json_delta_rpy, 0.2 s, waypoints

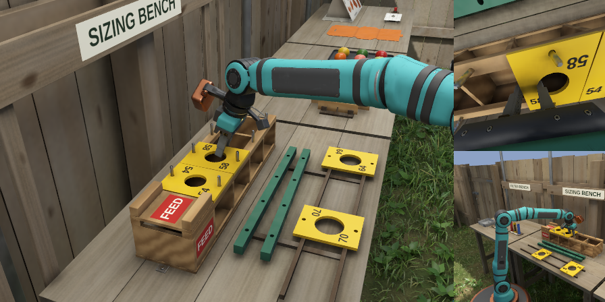R 771 37 120, 28 13 -95, -42 91 0, 30. Camera -2 736 718, 64 -59 -50, -69 -73 -2

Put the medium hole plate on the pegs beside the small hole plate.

{"arm": {"position": {"x": 0.0, "y": -0.1, "z": -0.8}, "rotation": {"roll": 0.2, "pitch": 0.4, "yaw": -0.5}, "grip": 0.42}}
